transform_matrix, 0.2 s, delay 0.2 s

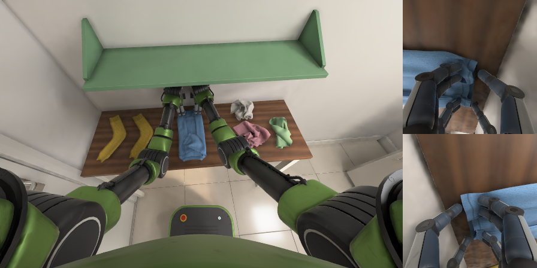R 726 26 821, 0 7 -100, -100 -5 0, 28, tips 0 -23 145, 12 22 147, -12 22 146. L 714 124 820, 0 -7 -100, 99 12 0, 29, tips 0 24 145, 12 -22 146, -12 -22 146. Base. Camera 103 1 1541, 52 0 -85, 0 -100 0
right matrix: 0.048 -0.999 -0.003 0.726 -0.996 -0.048 0.072 0.026 -0.072 0.000 -0.997 0.821; gripper: 0.028; thumb: 0.000 -0.023 0.145; index: 0.012 0.022 0.147; middle: -0.012 0.022 0.146
left matrix: -0.120 0.993 0.005 0.714 0.990 0.120 -0.070 0.124 -0.071 -0.004 -0.998 0.820; gripper: 0.029; thumb: 0.000 0.024 0.145; index: 0.012 -0.022 0.146; middle: -0.012 -0.022 0.146
base: 0.000 0.000 0.000

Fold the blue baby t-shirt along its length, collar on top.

right matrix: 0.048 -0.999 -0.008 0.724 -0.996 -0.048 0.072 0.026 -0.072 0.004 -0.997 0.819; gripper: 0.019; thumb: 0.000 -0.018 0.145; index: 0.012 0.017 0.147; middle: -0.012 0.018 0.146
left matrix: -0.120 0.993 0.005 0.711 0.990 0.120 -0.070 0.123 -0.070 -0.004 -0.998 0.818; gripper: 0.019; thumb: 0.000 0.019 0.145; index: 0.012 -0.018 0.146; middle: -0.012 -0.017 0.146
